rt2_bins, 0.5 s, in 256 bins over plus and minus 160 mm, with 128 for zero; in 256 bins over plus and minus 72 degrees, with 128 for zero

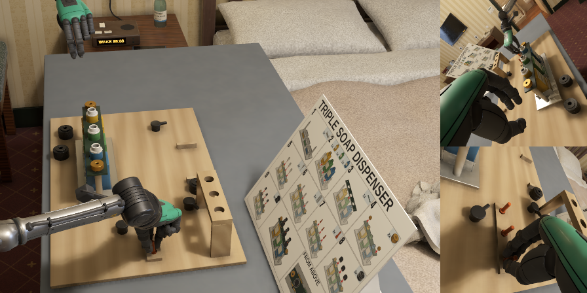R 586 -260 38, 0 0 -100, 50 87 0, 1, tips 16 37 124, 23 53 125, 7 55 126, -10 41 64, -21 39 58. L 472 281 202, 13 -27 -96, -16 94 -28, 20, tips 15 -29 125, 24 -64 125, 6 -64 126, -10 -40 66, -21 -39 59. Base. Camera 483 -1174 902, 20 80 -56, 98 -22 4

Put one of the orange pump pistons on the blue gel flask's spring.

0 126 135 144 128 128 128 254 128 128 128 128 128 128 128 128 128 128 128 128 128 128 128 128 128 128 128 128 128 202 128 128 128 128 128 128 128 128 128 128 128 128 128 128 128 128 128 128
